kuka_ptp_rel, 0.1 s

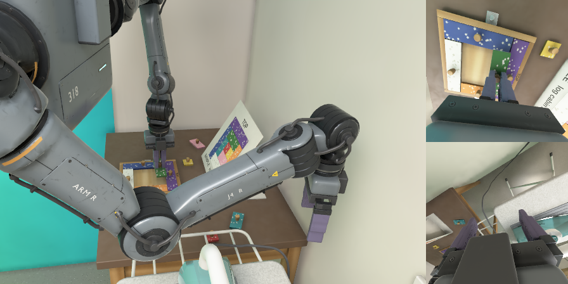R joints 29 -14 -24 84 0 -115 27, 526 4 274, 0 0 -100, 0 -100 0, 94. L joints 16 92 -93 115 -14 -23 26, 103 474 60, 0 0 -100, 94 35 0, 12. Torso joints 783. Base. Camera 354 -618 782, -6 87 -49, 99 10 6

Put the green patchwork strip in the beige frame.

L: PTP_REL {A1 -0.06, A2 -0.87, A3 0.04, A4 -0.87, A5 -0.13, A6 0.17, A7 -0.24}
L: GRIP(0.3)
